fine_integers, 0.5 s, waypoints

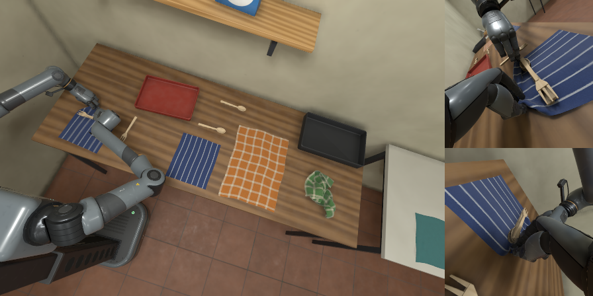R 558 -2 38, 31 -4 -95, 13 99 0, 0, tips 16 41 124, 24 52 125, 6 44 123, -14 43 56. L 622 128 18, 0 -3 -100, 12 99 -3, 10, tips 16 -30 124, 24 -56 125, 6 -56 125, -13 -40 67. Base. Camera 168 -585 1146, 35 -2 -94, 24 -96 11
55845,-186,3802,1829,28149,-235,0,1641,4132,12380,2385,5154,12527,560,4395,12303,-1355,4272,5622,62221,12817,1777,1923,31328,-471,1031,1633,-2957,12448,2431,-5631,12505,560,-5645,12474,-1310,-4016,6665,0,0,0

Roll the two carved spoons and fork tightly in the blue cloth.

55907,-226,3759,1833,28155,-232,0,2018,6853,11104,2281,3503,11811,560,3525,11733,-1340,4235,5633,62118,12448,1553,1943,31347,-556,0,1682,-4166,12352,2309,-4702,12432,560,-4682,12488,-1329,-4014,6677,0,0,2
